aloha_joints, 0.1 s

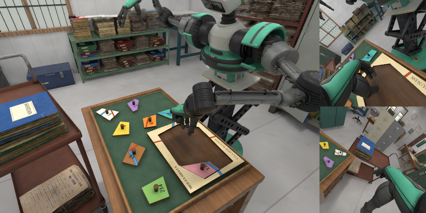R joints 130 78 -75 115 -89 97 -143, 443 -313 334, 0 0 -100, 100 0 0, 96, tips 15 -12 123, 21 106 124, 4 106 125, -13 107 122, -28 104 102. L joints 83 65 -69 89 119 -88 -80, 483 280 68, -1 0 -100, 23 97 0, 23, tips 15 -27 124, 23 -66 125, 6 -66 126, -10 -40 66, -22 -39 59. Torso joints 187. Base. Camera 793 653 489, -39 -73 -56, -88 47 -1
[1.456, 1.137, -1.211, 1.552, 2.081, -1.544, -1.399, 0.24, 0.015, -0.027, 0.124, 0.023, -0.066, 0.125, 0.006, -0.066, 0.126, -0.010, -0.040, 0.066, -0.022, -0.039, 0.059, 2.263, 1.354, -1.301, 2.005, -1.548, 1.697, -2.494, 1.00, 0.015, -0.012, 0.123, 0.021, 0.106, 0.124, 0.004, 0.106, 0.125, -0.013, 0.107, 0.122, -0.028, 0.104, 0.102, 0.187, 0.000, 0.000, 0.000]

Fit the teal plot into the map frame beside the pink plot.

[1.464, 1.044, -1.229, 1.672, 2.059, -1.513, -1.325, 0.24, 0.015, -0.028, 0.124, 0.023, -0.066, 0.125, 0.006, -0.066, 0.126, -0.010, -0.041, 0.065, -0.021, -0.039, 0.059, 2.264, 1.355, -1.301, 2.004, -1.548, 1.697, -2.495, 1.00, 0.015, -0.012, 0.123, 0.021, 0.106, 0.124, 0.004, 0.106, 0.125, -0.013, 0.107, 0.122, -0.028, 0.104, 0.102, 0.187, 0.000, 0.000, 0.000]
